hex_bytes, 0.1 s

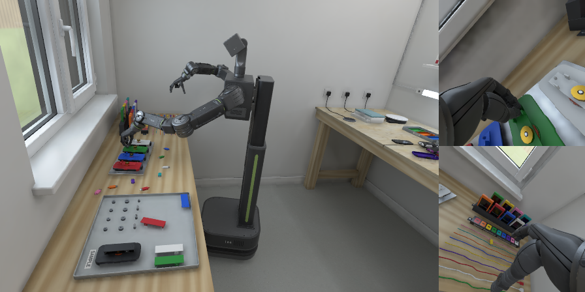R -266 443 1858, 0 100 1, -100 0 8, 81, tips 13 -11 103, 20 90 104, 5 89 105, -8 34 55, -18 33 50. L -486 667 1383, 0 100 -1, 100 0 9, 0, tips 13 -33 105, 20 -41 105, 5 -48 106, -9 -34 50, -18 -34 45. Base. Camera 1525, 3 42 91, 100 -8 0

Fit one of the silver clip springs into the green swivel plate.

800800800800800800018800800800800800800800800800800800800800800800800800800800800800FFF800800800800800800800800800800800800800800800800800800
